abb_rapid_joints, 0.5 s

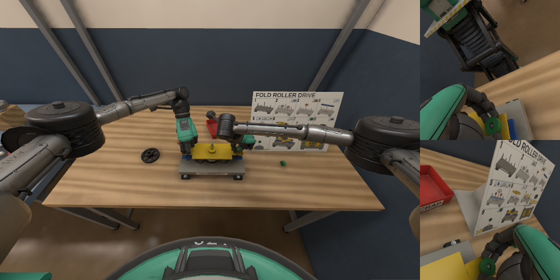R joints 74 31 -95 102 43 -103 126, 464 -123 128, 0 -1 -100, 59 -81 0, 20, tips 15 28 124, 24 63 125, 7 64 125, -10 41 61, -21 39 55. L joints 78 18 -94 53 113 -100 -129, 466 106 127, 0 0 -100, 96 27 0, 19, tips 15 -29 124, 24 -63 125, 6 -64 125, -10 -40 62, -21 -40 56. Torso joints 369. Base. Head 0 47. Camera 91 0 604, 66 0 -75, 0 -100 0
T_ROB_R: MoveAbsJ [73.8,30.8,-94.8,101.5,42.5,-102.7,125.9], vmax, fine, tool0;
T_ROB_R: g_MoveTo 20.2;
T_ROB_R: Set_thumb [15.3,28.4,124.0];
T_ROB_R: Set_index [24.0,62.6,125.3];
T_ROB_R: Set_middle [6.6,64.5,124.8];
T_ROB_R: Set_ring [-9.7,40.6,61.2];
T_ROB_R: Set_little [-20.5,39.3,55.3];
T_ROB_L: MoveAbsJ [78.4,17.9,-94.5,52.9,113.4,-99.5,-129.5], vmax, fine, tool0;
T_ROB_L: g_MoveTo 19.4;
T_ROB_L: Set_thumb [15.0,-29.0,124.2];
T_ROB_L: Set_index [24.4,-63.1,125.0];
T_ROB_L: Set_middle [5.8,-63.7,125.1];
T_ROB_L: Set_ring [-9.6,-40.3,61.5];
T_ROB_L: Set_little [-20.8,-39.6,55.9];
Set_torso [368.5];
Set_base [0.0,0.0,0.0];
Set_head [0.0,47.1];

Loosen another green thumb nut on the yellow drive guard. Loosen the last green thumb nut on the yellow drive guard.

T_ROB_R: MoveAbsJ [81.2,50.5,-104.7,114.9,36.8,-58.4,75.9], vmax, fine, tool0;
T_ROB_R: g_MoveTo 5.5;
T_ROB_R: Set_thumb [16.4,44.1,119.7];
T_ROB_R: Set_index [22.1,53.4,122.7];
T_ROB_R: Set_middle [6.3,57.2,121.9];
T_ROB_R: Set_ring [-9.7,41.0,57.6];
T_ROB_R: Set_little [-20.7,39.8,52.9];
T_ROB_L: MoveAbsJ [75.4,41.4,-91.7,81.3,116.3,-62.0,-75.3], vmax, fine, tool0;
T_ROB_L: g_MoveTo 4.5;
T_ROB_L: Set_thumb [16.7,-45.9,118.9];
T_ROB_L: Set_index [22.8,-55.5,122.9];
T_ROB_L: Set_middle [5.5,-54.5,121.5];
T_ROB_L: Set_ring [-9.6,-40.4,58.3];
T_ROB_L: Set_little [-20.7,-40.4,52.4];
Set_base [0.0,0.1,0.0];
Set_head [0.0,46.9];
